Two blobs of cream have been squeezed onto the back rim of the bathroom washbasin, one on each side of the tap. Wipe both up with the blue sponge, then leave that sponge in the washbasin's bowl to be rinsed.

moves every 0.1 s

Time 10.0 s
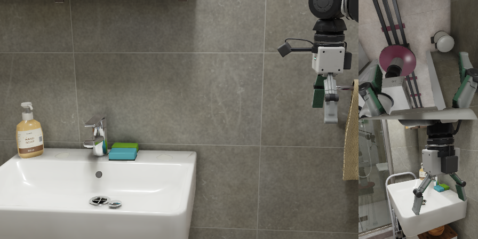C515 R579565495500600500510500599126e667476407

hold
B502500499
B508500498
B516500496
B524500493
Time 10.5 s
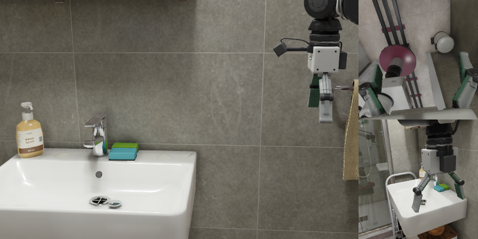C515 R576565496500600500511500599126e664476407

B532501490
B539501488
B546501487
B552502485
B558503483
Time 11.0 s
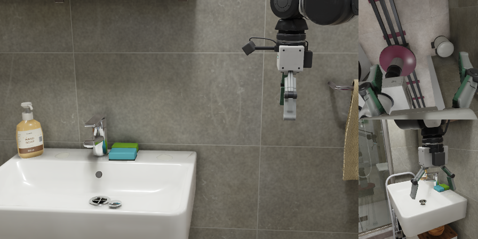C515 R558565503500600500516500599126e644476410

B563503481
B567504480
B570506480
B572508479
B573509478
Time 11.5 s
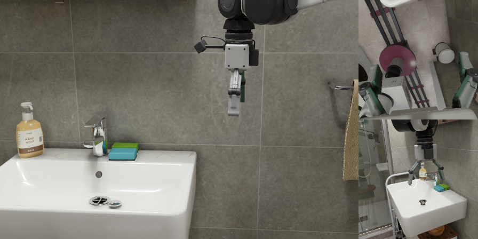C515 R530565513500600500523500597126e610476414

B574509478
B574510478
B573512479
B570513479
B566513480
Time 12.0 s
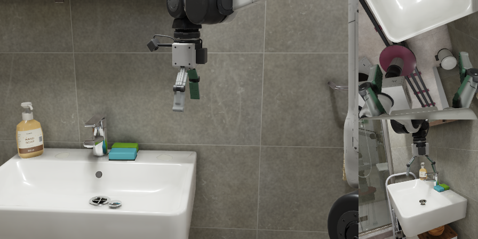C515 R503565523500600500530500595126e572476419

B562513481
B558513483
B553512484
B546512486
B539511488
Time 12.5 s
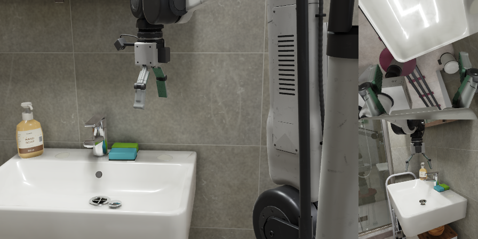C515 R479565531500600500536500593126e544476423

B533509490
B526507492
B518505495
B509503497
hold
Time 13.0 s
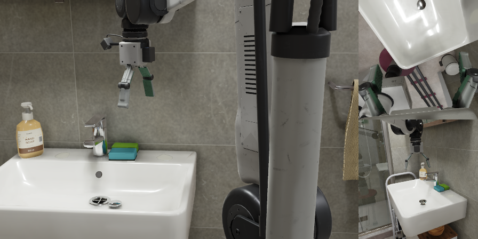C515 R471565534500600500538500592126e531476424

hold
hold
hold
hold
hold
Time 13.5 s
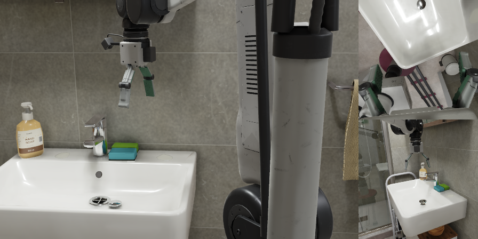C515 R472565534500600500538500592126e532476424

hold
R499502501501502500500
R498506503501505501495
R496512506503510502500
R494517509504515503493
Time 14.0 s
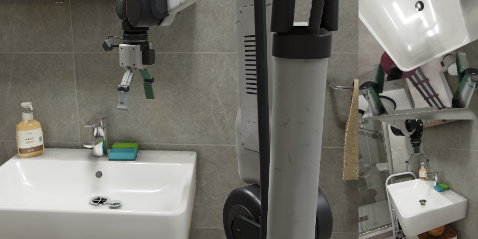C515 R471567535499600501542499591121e531476425

R493521511505519503500
R492523512505522503495
R492525512506523504500
R491525512506524504495
R491526512506524504500
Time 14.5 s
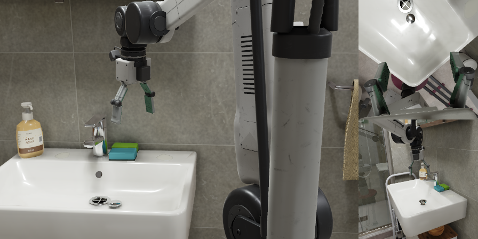C515 R468576539496599509567496575107e530477428

R491525513506523504496
R491526514507523504500
R492525513507523504487
R492525513506523504500
R492525513506523504500
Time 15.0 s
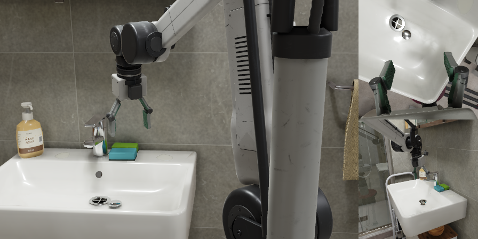C515 R464587545496598520589495546090e527478432

R492526515506524504500
R492526518506524504500
R491526529506523504500
R492525540506522503500
R492522554506520503500
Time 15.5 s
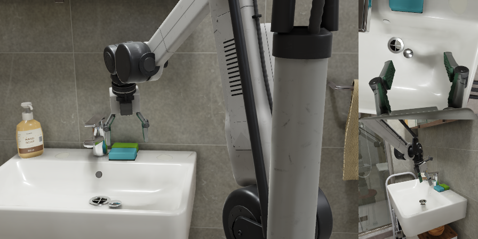C515 R461598555498596529599497515090e521480441

R494520563505518503500
R495516566504514503500
R496514564503512502500
R497510552502508501500
R498507537502506501500
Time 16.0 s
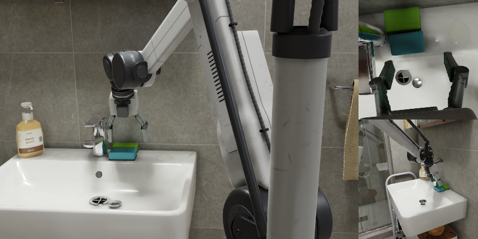C515 R459604580501594533600500497090e512488460

R500504521
hold
R500500503
hold
hold
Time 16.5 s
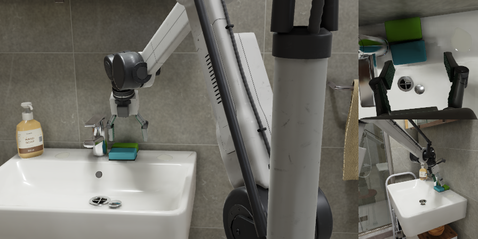C515 R459604583502594534600500495090e511490463

R496505501
R492512503
R487522506500501500500
R484528508
R487529509
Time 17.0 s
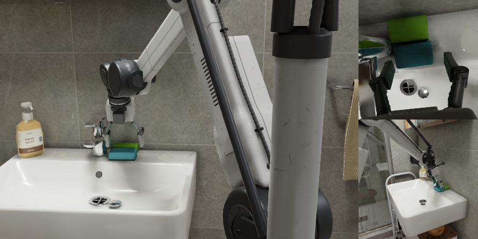C515 R455611585502594534600500494090e508493467

R491528509
R496524508
R499519507
R500513505
hold
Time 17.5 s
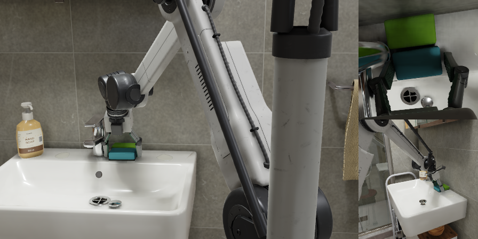C515 R454619588502594534600500494090e504498473

hold
R500500500500500500484
hold
hold
R500500500
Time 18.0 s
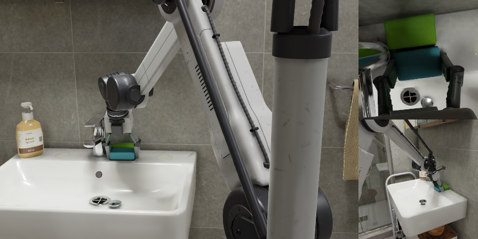C515 R454619588502594534600500494075e504498473

R500500500500500500497
hold
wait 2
R503494498
R509488496
R522481493500501500500
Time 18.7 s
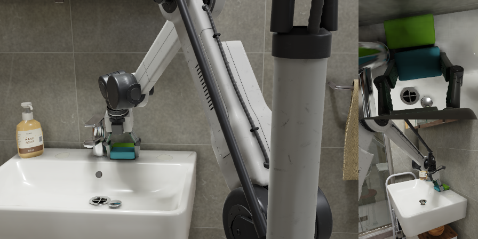C515 R454618588502594534600500494072e505497472

R536478491
R551481492500502500500
R561486496500502500500
R562496509500503500500
R557505522
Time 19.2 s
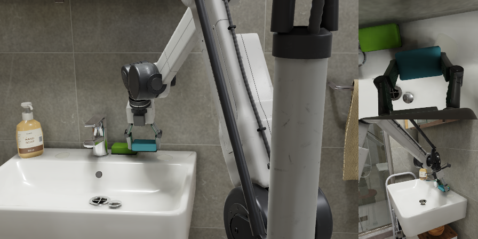C515 R471612585502594534600500492072e515491466

R545514530
R534519531
R521521523
R511519514
R504514506
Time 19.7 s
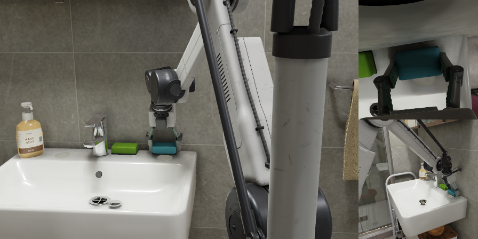C515 R486618596503594534600501491072e517495474

hold
hold
hold
R499501493
R498501485
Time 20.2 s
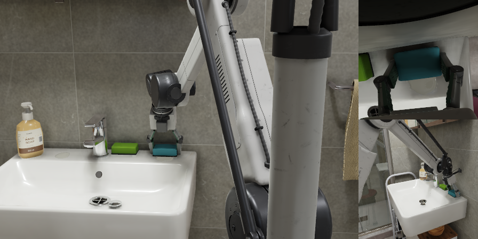C515 R487620596503594534600500490073e517496475

R497501474
R496500466
R496500461
R495500459
R493500459
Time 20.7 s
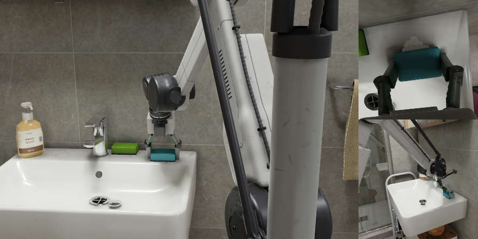C515 R485620584503594534600500490073e518491468

R488499460
R473497462
R459495464
R445493465
R438492467
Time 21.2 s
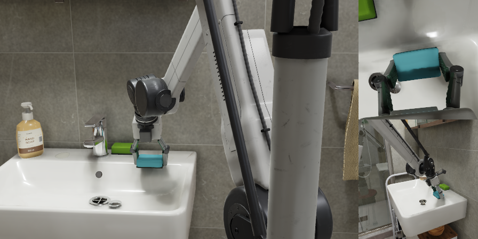C515 R474618568503594534600500490072e515487459

R433492471
R429493476
R427495485
R425497493
R425498500
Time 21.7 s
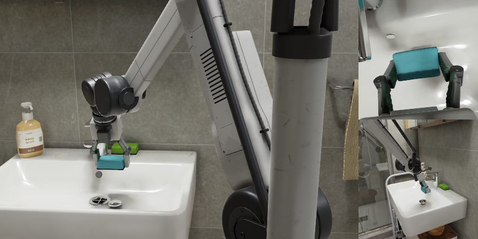C515 R446616560503594534600500490072e505489457

R424500504
R424500506
R425500508
R428500513
R434500520
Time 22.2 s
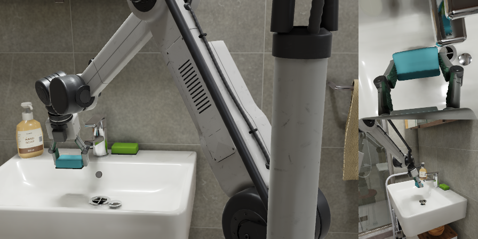C515 R416615562504594534600500490072e490498462

R449502535
R466502549
R484503562
R497503570
R505503572
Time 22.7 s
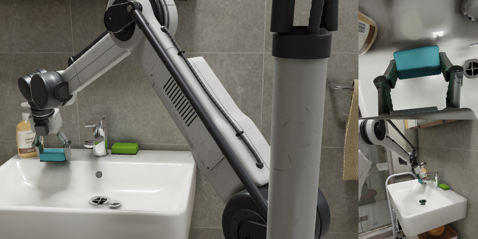C515 R402616581504594534600500490072e481512474

R508503570
R507505558
R506507544
R503508527
R502508512
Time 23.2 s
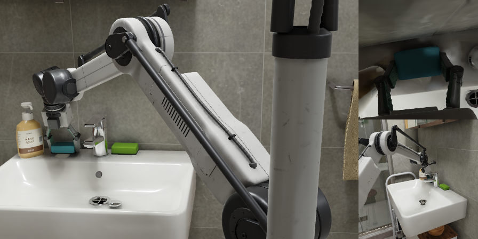C515 R404618602503594533600500490072e479525487

R500506497
R499503484
R497501473
R496501466
R496501461
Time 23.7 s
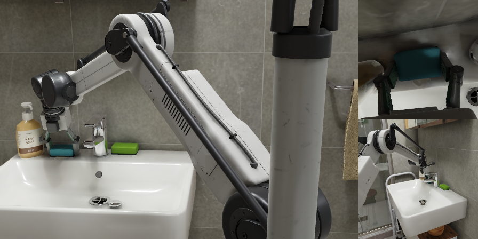C515 R404620597503594534600501490073e479521483

R496500460
R496500459
R496501459
R496503457
R495505456
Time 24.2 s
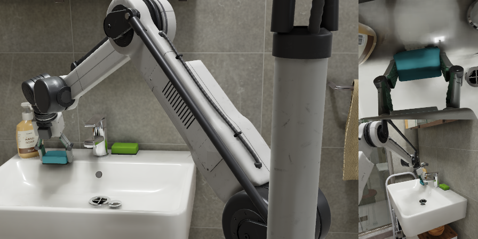C515 R402620581503594535600501490072e480513475

R496505461
R497506469
R499504480
hold
hold
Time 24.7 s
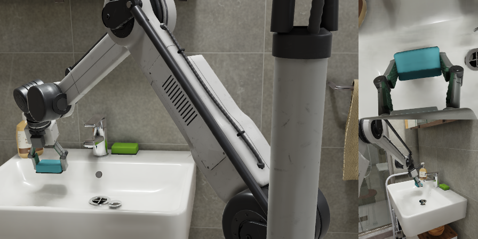C515 R401622569503594534600500490072e480508469

hold
hold
R500503496
R501507491
R503515481
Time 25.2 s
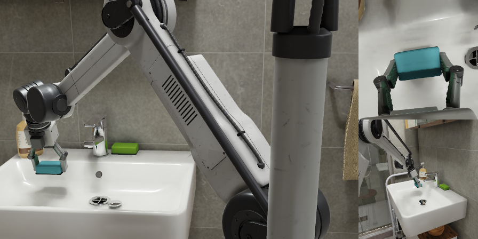C515 R401622568503594534600500490072e480508469

R505523472
R506530464
R506535460
R505535464
R503532472
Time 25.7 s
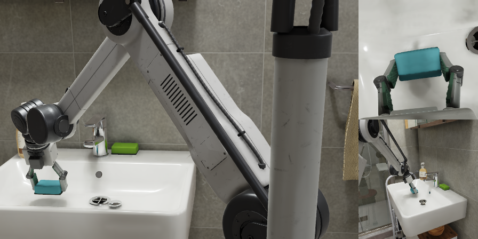C515 R403634555503594535600501490072e479507466

R502526483
R500520490
R500512495
hold
hold
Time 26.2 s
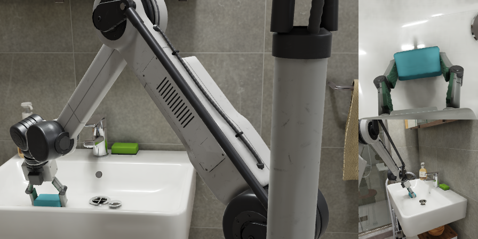C515 R404642550503594534600500490073e476509466

hold
R500501500500500500522
hold
hold
hold
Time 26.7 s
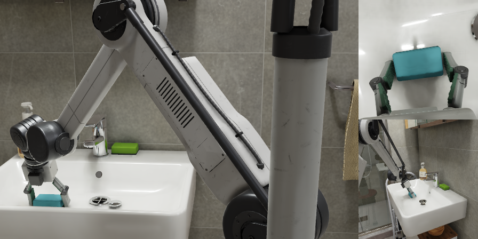C515 R404642550503594534600500490094e476509466

hold
hold
R500499500500500500508
R500493499
R500485497500500500528
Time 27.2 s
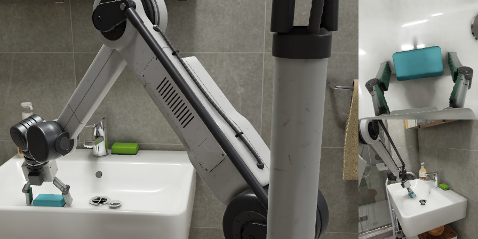C515 R404642550503594534600500490103e476509466

R500471494
R500458490
R501446486
R502439482
R504438481
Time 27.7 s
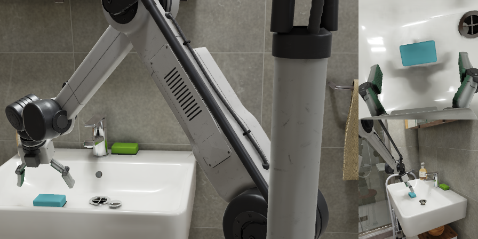C515 R404625546503594534600500490126e483500459

R504442481
R504455485
R502468489
R501482494
hold
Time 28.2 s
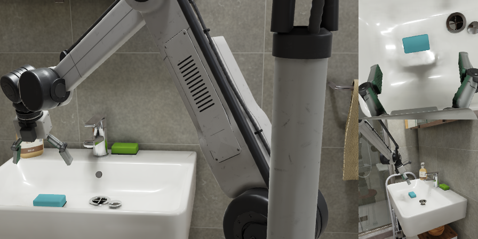C515 R405608540503594534600500490126e491492450

hold
hold
hold
hold
hold
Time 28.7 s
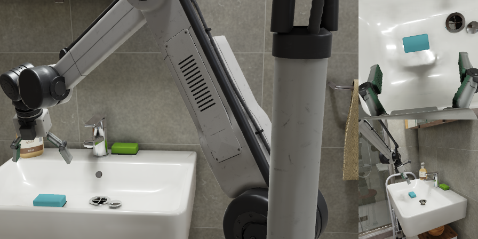C515 R405607540503594534600500490126e491492450

hold
hold
hold
hold
hold
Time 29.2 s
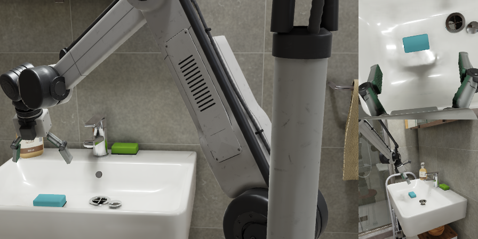C515 R405607540503594534600500490126e491492450

hold
hold
hold
hold
hold
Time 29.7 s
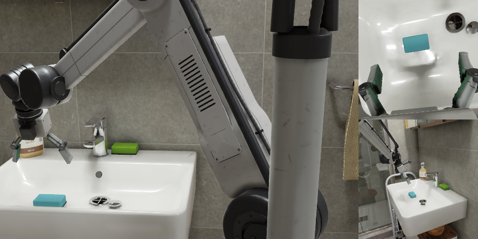C515 R405607540503594534600500490126e491492450

done
